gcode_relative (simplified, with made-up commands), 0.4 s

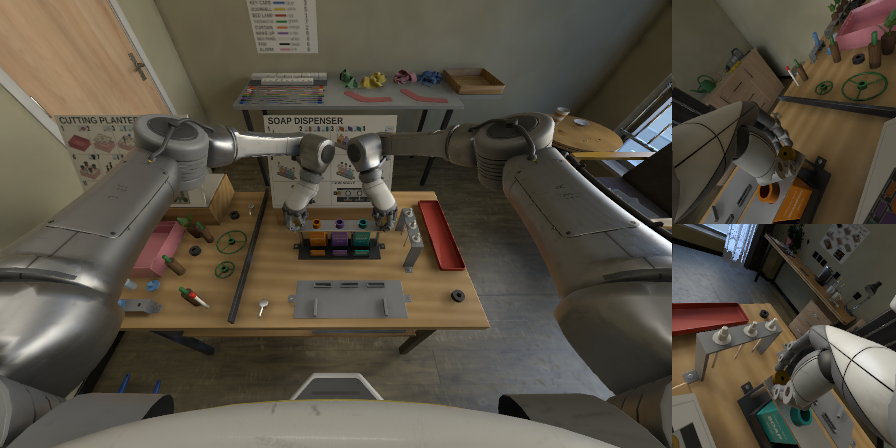R 600 -144 141, 0 -1 -100, -87 -49 0, 19, tips 16 33 134, 26 67 135, 7 69 135, -11 44 67. L 599 119 140, 0 -1 -100, 84 -54 0, 19, tips 16 -34 134, 26 -69 135, 7 -69 134, -11 -44 64. Base. Head 0 50. Camera 136 0 689, 64 0 -77, 0 -100 0

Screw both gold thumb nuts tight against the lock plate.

T1 G91 G1 X-0.6 Y-1.0 Z-0.2 A0.0 B0.1 C-44.5 S4.1
T1 M100 (ring) 0.0 1.0 -2.7
T2 G91 G1 X-0.3 Y-0.1 Z0.2 A0.2 B0.1 C-46.0 S3.9
T2 M100 (ring) 0.0 -0.5 -1.9
